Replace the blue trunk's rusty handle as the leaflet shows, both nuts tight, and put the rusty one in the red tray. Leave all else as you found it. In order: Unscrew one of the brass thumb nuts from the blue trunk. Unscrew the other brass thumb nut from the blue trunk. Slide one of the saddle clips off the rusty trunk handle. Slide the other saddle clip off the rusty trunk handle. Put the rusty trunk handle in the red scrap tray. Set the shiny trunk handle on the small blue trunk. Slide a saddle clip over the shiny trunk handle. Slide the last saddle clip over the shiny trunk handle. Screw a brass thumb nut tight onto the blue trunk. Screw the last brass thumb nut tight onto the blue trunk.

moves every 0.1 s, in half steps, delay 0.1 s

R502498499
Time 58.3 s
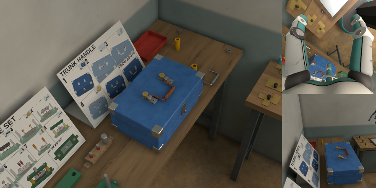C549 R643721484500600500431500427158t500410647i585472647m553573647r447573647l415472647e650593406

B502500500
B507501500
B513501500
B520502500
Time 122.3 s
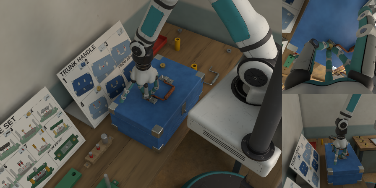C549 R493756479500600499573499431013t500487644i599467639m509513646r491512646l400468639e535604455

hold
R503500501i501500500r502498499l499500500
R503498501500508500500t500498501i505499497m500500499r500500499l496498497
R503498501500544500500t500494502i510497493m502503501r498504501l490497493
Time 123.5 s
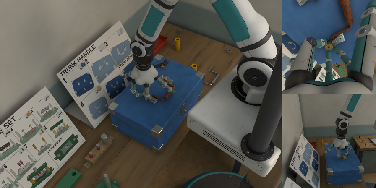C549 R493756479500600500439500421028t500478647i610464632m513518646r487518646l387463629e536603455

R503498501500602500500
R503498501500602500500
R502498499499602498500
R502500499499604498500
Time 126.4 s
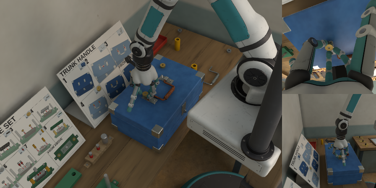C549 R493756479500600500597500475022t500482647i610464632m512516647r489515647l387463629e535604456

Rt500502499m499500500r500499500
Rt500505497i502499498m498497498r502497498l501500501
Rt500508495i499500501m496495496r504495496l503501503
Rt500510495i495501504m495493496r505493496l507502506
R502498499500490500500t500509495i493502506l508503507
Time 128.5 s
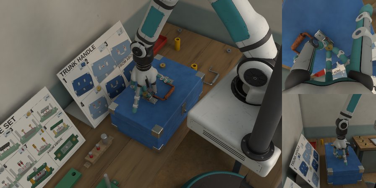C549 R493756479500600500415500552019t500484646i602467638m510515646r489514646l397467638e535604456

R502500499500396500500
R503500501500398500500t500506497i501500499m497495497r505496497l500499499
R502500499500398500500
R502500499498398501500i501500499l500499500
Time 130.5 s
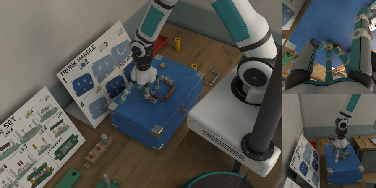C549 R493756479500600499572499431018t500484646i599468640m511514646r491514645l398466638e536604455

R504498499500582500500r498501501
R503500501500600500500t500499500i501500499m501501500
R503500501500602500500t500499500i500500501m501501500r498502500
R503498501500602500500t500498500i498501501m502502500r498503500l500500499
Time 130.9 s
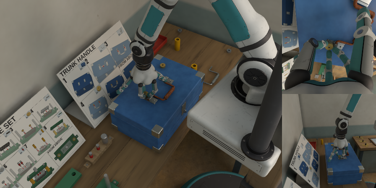C549 R493756479500600499512499401021t500482647i599468640m511515646r489515646l398466638e536604455

R503498501500602500500t500497500l499500499
R503498501500602500500i501500500r499501500l499500499
R502498499499602498500t500498500i507498495l497499498
R502498499499602498500i513496491r499500500l494498495
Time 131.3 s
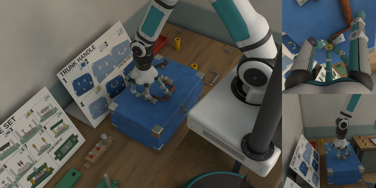C549 R493756479500600499439499421026t500479647i596469643m513517646r488517646l397466637e536604455

R503498501500602500500i514495489l493498494
R503498501500602500500r499501501l493498494
R503498501500602500500i506498495
R503500501500604500500m500501500l497499497
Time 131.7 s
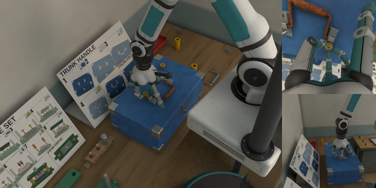C549 R493756479500600499401500486027t500478647i606466636m513517646r487518647l389464631e536603455

R503500501500604500500i504499497l498499498
R503498501500602500500
R503498501500602500500i504499497
R504498499500602500500i504498496
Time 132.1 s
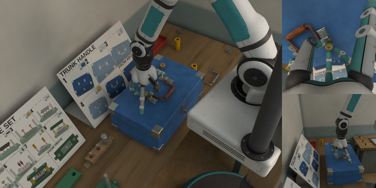C549 R493756479500600500419500559028t500478647i609465633m513518646r487518647l387463629e536604455

R503498501500602500500i504498496
R503498501500602500500
R503498501500602500500
R502498499500602500500
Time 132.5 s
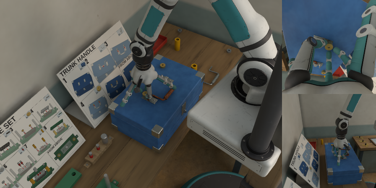C549 R493756479500600500484500599028t500478647i611464631m513518646r487518647l387463629e536604455

R502498499498602501500
R504498499498602501500
R506498501500602500500
R503498501500602500500
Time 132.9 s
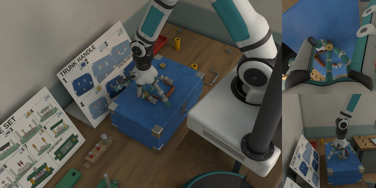C549 R493756479500600500557500582028t500478647i611463630m513518646r487518647l387463629e536603455

R502500499500602500500i502500498
R503500501500602500500
R503502501500602500500
R503502501500602500500
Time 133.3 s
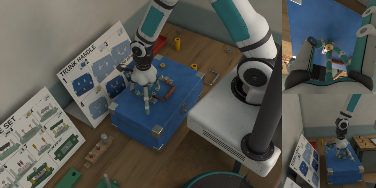C549 R493756479500600500598500519028t500478647i611464631m513518646r487518647l387463629e535604456

R503500501500592500500i503499497
R503498501500556500500
hold
hold
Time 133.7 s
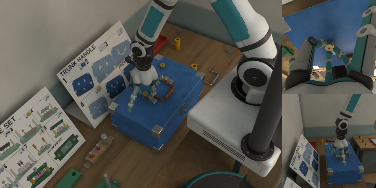C549 R493756479500600500597500475028t500478647i612464630m513518646r487518647l387463629e535604456

Ri501499499r501499500
Rt500504500m498497500r503497500
Rt500505500m498496500r504496500
Rt500505500i501500499m498496500r504495500
Rt500501500m497496500r503495500
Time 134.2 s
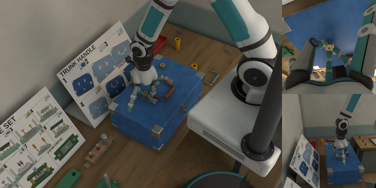C549 R493756479500600500597500475022t500481647i612463630m511516647r489515648l387463629e535604456

Rt500503498m499498499r502497498l501501501
Rt500507496i498501501m497496497r503495496l504502504
Rt500510494i495502504m496494495r505493494l506502505
R502500499i493502506l506502505
R502500499500474500500t500509496i495502504r505493496l506502505
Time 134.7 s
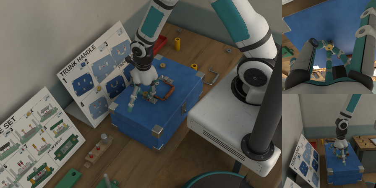C549 R493756479500600500597500475020t500482646i606466636m511515646r490515647l391465633e535604456

R503498501500432500500i497501502l506502505
R503498501500406500500i497501502l506502505
R503498501500398500500i496501502m496493497l506502504
R503500501500398500500i495501503l506502504
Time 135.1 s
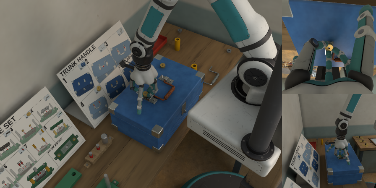C549 R493756479500600500596500527020t500483646i601467639m510516646r489514647l398467638e535604456

R503500501498398501500i495501503l506502504
R503498501498398501500i495502503r507494496l506502504
R503500501501398502500
R503500501501396502500
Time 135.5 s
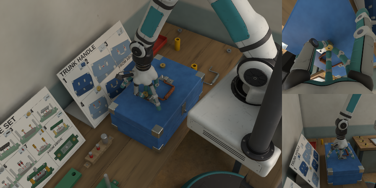C549 R493756479500600500550500586019t500483646i595469643m510516646r489514647l405469643e535604456

R503498501500396500500i497501501m498492497l501500500
R503500501500398500500
R502500499498398501500
R502500499498398501500i497501501m497492496l502501501
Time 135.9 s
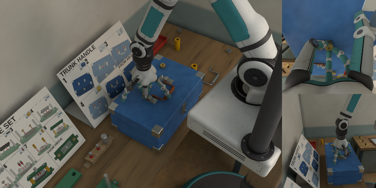C549 R493756479500600500475500597019t500483646i592470644m510515646r489514647l407470643e535604456

R503500501500398500500
R502500499500398500500
R502500499500398500500r507495496l502501501
R503500501501398502500
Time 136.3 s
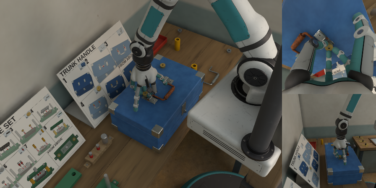C549 R493756479500600499415501552019t500483647i589471645m510515646r489514647l408470644e535604456

R502500499501396502500
R502500499500396500500
R502500499500398500500l502500500
R502500499498398501500
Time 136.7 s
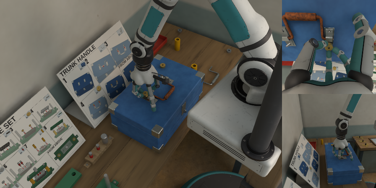C549 R493756479500600500403500477019t500482647i589471645m510515646r490514647l409471645e535604456

R503500498498398501500
R504500499500398500500
R504500499501398502500
R503500498501398502500
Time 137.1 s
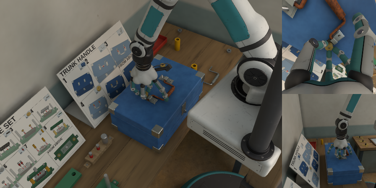C549 R493756479500600500446500416019t500482647i589471645m511515646r491514646l411471645e535604456

R504500499500398500500
R504500499500396500500
R504500499500396500500
R504500499500398500500
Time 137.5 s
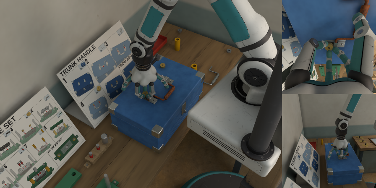C549 R493756479500600500521500402019t500482647i589471645m511515646r491514646l411471645e535604455

R503500501498400501500
R503500501498428501500t500509495m497493496r504495496
R503500501500470500500
hold
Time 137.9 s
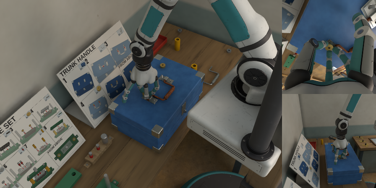C549 R493756479500600499573500431019t500483646i589471645m511515646r490514646l411471645e535604456

R504500499500500500500
hold
Rt500507497r504495498
R503498501t500503499m499497499r502498499
R503494501t500500499m500501500r500501500
R503494501500530500500t500500499
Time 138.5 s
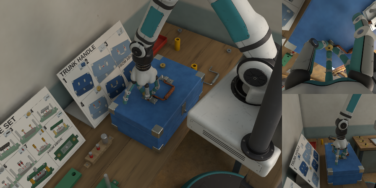C549 R493756479500600500573499432020t500482647i589471645m511515646r490515647l411471645e535604455

R503496501500572500500t500500499m501501500r500501500
R503498501500596500500t500499500m501501500r499501500
R504500499500602500500t500497500i503499499m502502500r498502500l497499499
R502500499500602500500m501501500
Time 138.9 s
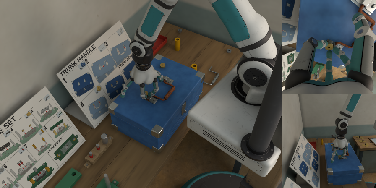C549 R493756479500600499527499404023t500481646i589471645m512516646r490516647l411471645e536604455

R502498499500602500500i509497495r498501500l490497495
R503498501500602500500i513496492l485495491
R503498501500604500500i513496492l485495490
R503498501500604500500i512496492l487496490
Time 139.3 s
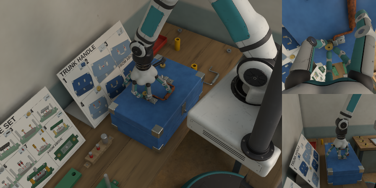C549 R493756479500600499452499412027t500479646i599468639m513517646r488517646l400467639e536604455

R503498501500602500500i510497492l491497493
R503498501500602500500i507497494l494498495
R503498501500602500500l496499497
R503498501500602500500
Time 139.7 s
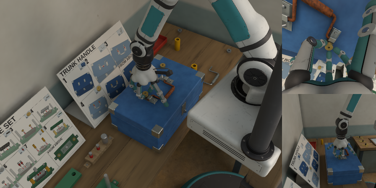C549 R493756479500600500404500471027t500479646i611464631m513517646r487517646l388463630e536604455

R502498499499602498500i501500499l498500498
R502498499499602498500l499500499
R504498499500602500500
R504498499500602500500l498499498
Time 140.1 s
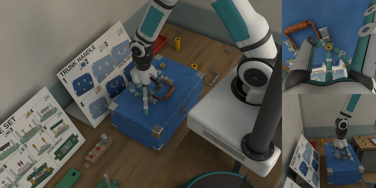C549 R492756479500600500411501546027t500479646i612464630m513517646r487517646l389464631e536604455

R503498501500602500500
R503500501500602500500
R503500501500602500500l499500499
R503498501500602500500
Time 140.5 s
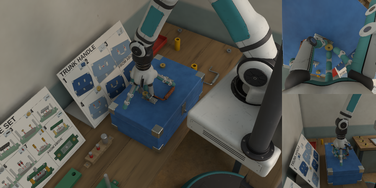C549 R493756479500600499469501595027t500479646i613464629m513517646r487517647l387463629e535604455

R503498501500602500500
R504498499500602500500
R503498501500602500500l498499498
R503498501500602500500
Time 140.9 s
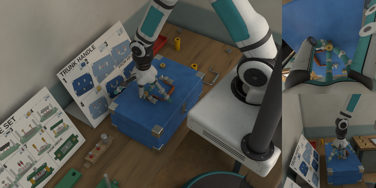C549 R493756479500600499544501590027t500479646i613464629m513517646r487517647l389464631e536604455

R503498501500602500500l498499498
R504500499500602500500
R503500501500602500500
R502502499502602499500
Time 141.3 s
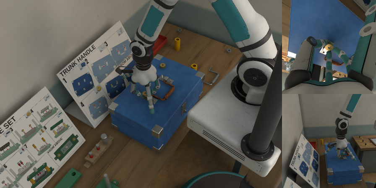C549 R493756479500600499594500534027t500479646i613464629m513517646r487517646l387463629e535604456

R502502499502600499500
R503500501500568500500
hold
R503498501500504500500
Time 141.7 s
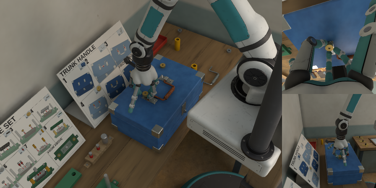C549 R493757479500600499597500475027t500479646i613464629m513517646r487517647l387463629e535604456

hold
hold
Rr500499500
Rt500503500m498497500r502496500
Rt500504500r503496500
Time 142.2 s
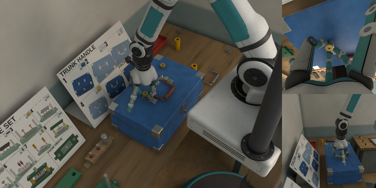C549 R492757479500600500597500475026t500479646i613464629m513517646r487517647l387463629e535604456

Rm497497500r503496500
Rm497496500r500500499
Rt500502499i499500501m499498499r502497498l501500501
Rt500505497i496501504m497496497r504495496l503501503
Ri494502505l507502506
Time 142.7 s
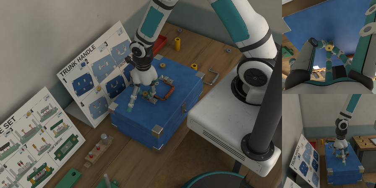C549 R493756479500600500597500475022t500481646i613463629m511515647r488515647l387463629e535604456

R503498501500498500500t500506497i494502505l508503507
R503498501500466500500t500505498i494502505r504495498l507502506
R504498499499424503500i494502505l506502505
R504498499499402503500i494502505m497495498l506502505
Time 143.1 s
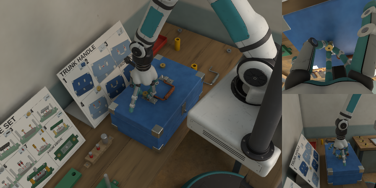C549 R493757479500600500600500493021t500482646i606466635m511515646r488515647l395466636e535604456

R503498501500398500500t500506497i494502504m497495497r505494497l504502503
R502498499500398500500t500508496i496501503m496494497r506494496l503501502
R502498499500398500500
R503498501501398502500i497501502l502501501
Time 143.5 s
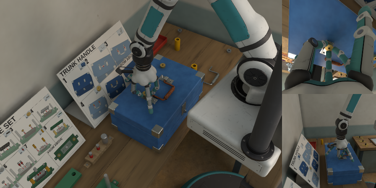C549 R493757479500600499577500564020t500482646i600468640m511515646r489515647l400468640e535604456

R503498501499398503500i499500500r505493496l503501502
R503498501498398501500l503501502
R503498501500398500500i499500500l504501502
R502498499500398500500i496502502l502500501
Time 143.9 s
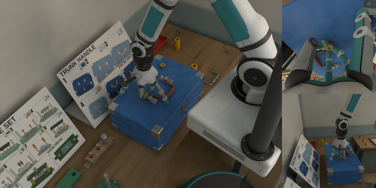C549 R493756479500600499510501600020t500482646i598468641m510515646r489514647l403469642e535604456

R502498499500396500500i495502503l502500501
R502500499500396500500i495502503l502501501
R502500499500398500500i495501502r506494496
R503498501498398501500
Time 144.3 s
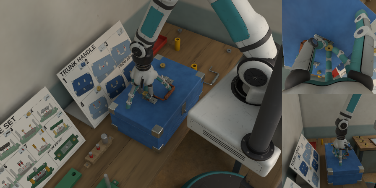C549 R493757479500600500437500578020t500482646i593470643m510515646r488514647l406469643e535604455

R504498499498398501500i497501501m497494497r507494496l502501501
R504498499501398502500
R502500499501398502500
R502500499500398500500r506493496l502500501
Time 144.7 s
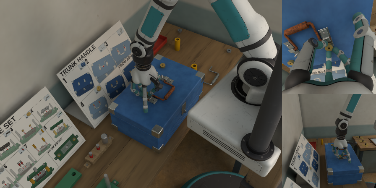C549 R493756479500600500401500512020t500482646i590471645m510514646r489515647l408470644e535604455

R503498501500398500500
R503498501500398500500
R503500498500398500500
R503500498500396500500
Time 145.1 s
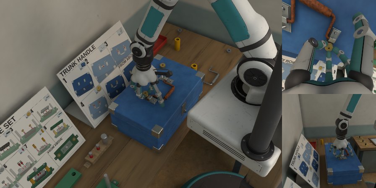C549 R493756479500600500420500439020t500482646i590471645m511514646r489514647l409470645e535604455

R503498501500396500500
R503498501498398501500
R503500501498398501500
R504500499500398500500
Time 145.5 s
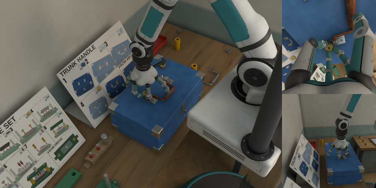C549 R493756479500600499486499401019t500482646i590471645m511513646r490514647l409470645e535604456

R504498499501398502500t500508496m495496497r504494497
R503498501501398502500
R503500501500402500500
R503500501500436500500
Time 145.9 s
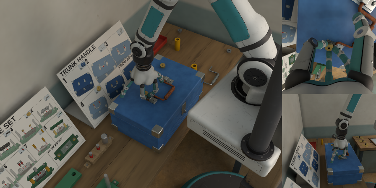C549 R493756479500600500559500419020t500482646i590471645m511514646r489514647l409470645e535604456

R503498501500476500500
hold
Rt500506497m497498498r503495497
hold
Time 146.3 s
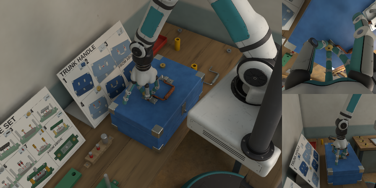C549 R493756479500600500573500432020t500482646i590471645m511514646r489514647l409470645e535604456

R503488501m497497498
R502476499i501500500l500500499
R499466498500512500500
R494466495500526500500
